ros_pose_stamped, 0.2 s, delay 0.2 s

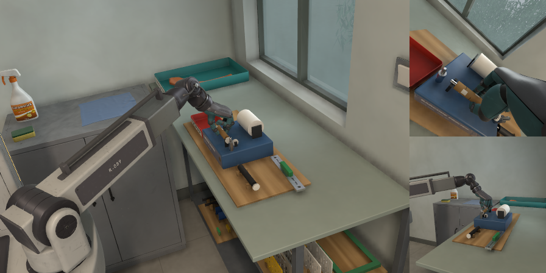R 651 338 103, -1 0 -100, 100 -4 -1, 14, tips 15 31 122, 23 59 122, 6 60 123, -8 28 67, -16 30 58. Camera 218 -816 787, 26 83 -49, 93 -36 -11
pose: {position: {x: 0.6511, y: 0.3381, z: 0.1026}, orientation: {x: -0.723, y: -0.691, z: 0.003, w: 0.001}}
gripper: {position: 0.0136}
thumb: {thumb_x: 0.0148, thumb_y: 0.0308, thumb_z: 0.1219}
index: {index_x: 0.0228, index_y: 0.0593, index_z: 0.1222}
middle: {middle_x: 0.0060, middle_y: 0.0595, middle_z: 0.1225}
ring: {ring_x: -0.0077, ring_y: 0.0281, ring_z: 0.0670}
little: {little_x: -0.0162, little_y: 0.0304, little_z: 0.0578}

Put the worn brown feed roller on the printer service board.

pose: {position: {x: 0.6591, y: 0.3137, z: 0.1505}, orientation: {x: -0.723, y: -0.691, z: 0.002, w: 0.001}}
gripper: {position: 0.0000}
thumb: {thumb_x: 0.0182, thumb_y: 0.0574, thumb_z: 0.1103}
index: {index_x: 0.0209, index_y: 0.0461, index_z: 0.1184}
middle: {middle_x: 0.0054, middle_y: 0.0471, middle_z: 0.1166}
ring: {ring_x: -0.0082, ring_y: 0.0287, ring_z: 0.0635}
little: {little_x: -0.0160, little_y: 0.0315, little_z: 0.0571}
